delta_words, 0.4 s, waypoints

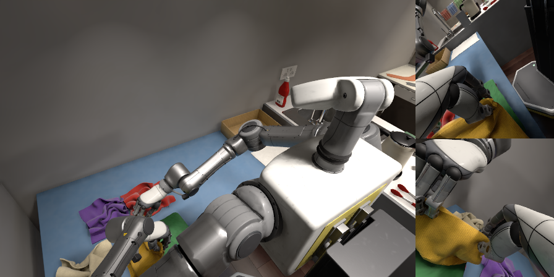R -211 925 549, -32 92 -22, -75 -39 -53, 2, tips 18 45 132, 24 64 135, 7 63 136, -11 57 132. L -129 925 433, -1 100 -1, -81 -2 -58, 4, tips 17 -40 134, 27 -60 135, 7 -62 135, -12 -57 133. Base. Camera 1081, 4 66 75, 100 -5 0

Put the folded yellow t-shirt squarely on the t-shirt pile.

R right 81 down 73 away 59 tipaway 2 tipright 4 close 2t502520491i498484494m500490496 L right 81 down 72 away 60 tipnear 6 tipleft 9 close 4t503472488i495515494m499509496r500502499 B500500500
